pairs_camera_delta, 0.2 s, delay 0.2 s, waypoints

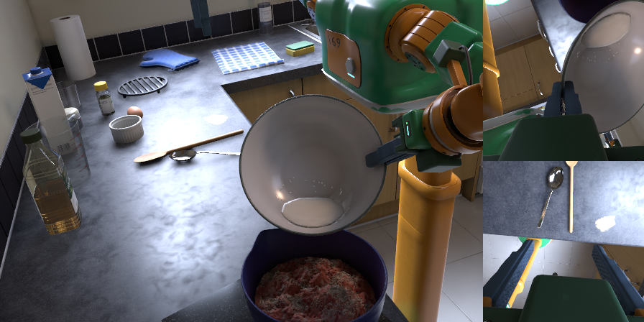R -89 -306 1021, 12 86 50, -28 -45 85, 80. L 186 -2 612, -25 25 94, -97 -2 -25, 3. Camera 542, -12 -86 -50

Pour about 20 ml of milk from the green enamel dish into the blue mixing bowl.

R: position x=+0 y=+0 z=+1 rotation rx=+0.0 ry=+0.0 rz=+0.0 | L: position x=-2 y=+2 z=-7 rotation rx=+6.0 ry=-0.7 rz=-0.8 grip=-3
